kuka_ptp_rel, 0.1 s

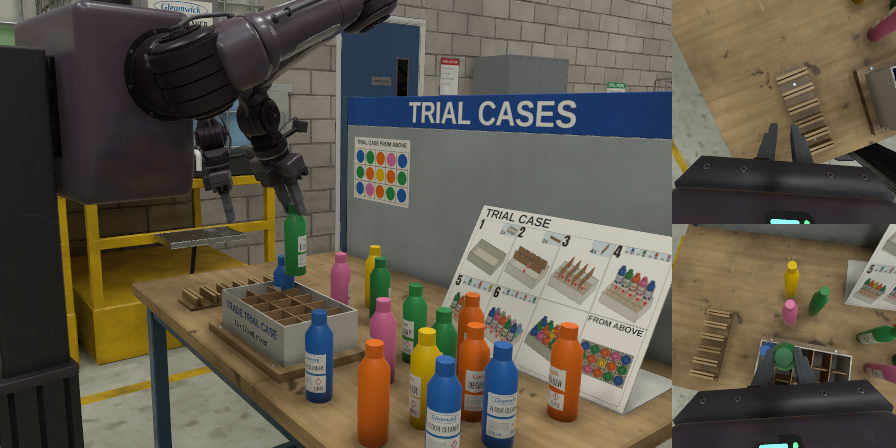R joints 116 9 -110 118 -70 -11 11, 429 22 1088, 45 5 -89, 12 -99 0, 25. L joints 111 71 -123 103 -64 4 -93, 487 358 1017, 17 -12 -98, -57 -82 0, 18. Torso joints 835. Base. Camera -332 -934 1290, 66 72 -19, 74 -68 1

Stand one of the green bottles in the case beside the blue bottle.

R: PTP_REL {A1 -1.02, A2 -0.45, A3 -0.85, A4 -0.44, A5 0.53, A6 -1.20, A7 -0.10}
R: GRIP(20.3)
